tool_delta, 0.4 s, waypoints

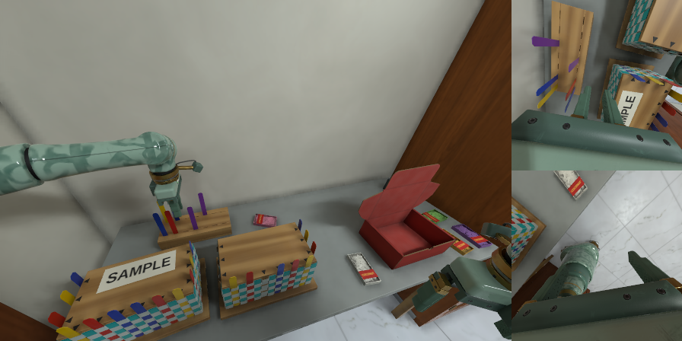R 357 373 109, 0 100 0, 95 0 -30, 110. L -243 395 379, 0 100 -1, 25 -1 -97, 22. Base. Camera 1410, 0 55 84, 100 0 0

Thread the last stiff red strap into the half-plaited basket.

R500500500 L449438516501499499500
